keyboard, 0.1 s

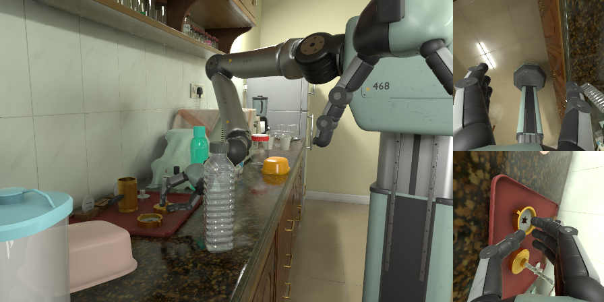R -160 290 889, -78 61 -14, -61 -79 -10, 9, tips 0 -14 144, 23 13 146, 0 13 146, -23 12 146. L 174 40 344, 0 100 0, -79 0 61, 126, tips 0 76 145, 23 -74 147, 0 -74 147, -23 -74 147. Base. Camera 1191, 0 16 99, 100 -1 0

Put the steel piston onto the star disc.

R> z2 thumb 0 -1 0 index 0 1 0 middle 0 1 0
